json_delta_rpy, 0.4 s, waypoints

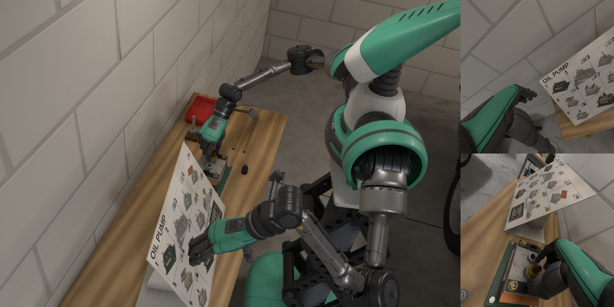R 443 -109 102, 0 0 -100, 43 90 0, 22, tips 15 21 124, 15 73 125, 7 44 74, -10 40 66, -22 39 59. L 373 465 342, 0 0 -100, -100 0 0, 96, tips 15 12 123, 21 -106 124, 4 -106 125, -13 -107 122, -28 -104 102. Base. Camera 390 1023 1132, 0 -74 -67, -99 -9 11

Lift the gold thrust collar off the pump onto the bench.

{"right": {"position": {"x": 0.0, "y": 0.0, "z": -0.9}, "grip": 0.17, "thumb": {"thumb_x": 0.0, "thumb_y": 1.2, "thumb_z": 0.0}, "index": {"index_x": 0.0, "index_y": -1.3, "index_z": 0.0}, "middle": {"middle_x": 0.0, "middle_y": 0.1, "middle_z": 0.0}, "ring": {"ring_x": 0.0, "ring_y": 0.1, "ring_z": -0.9}, "little": {"little_x": 0.2, "little_y": 0.0, "little_z": 0.1}}, "left": {"position": {"x": -0.1, "y": -0.1, "z": 0.1}}, "base": {"forward": 0.0, "left": 0.2, "turn_left": 0.0}}
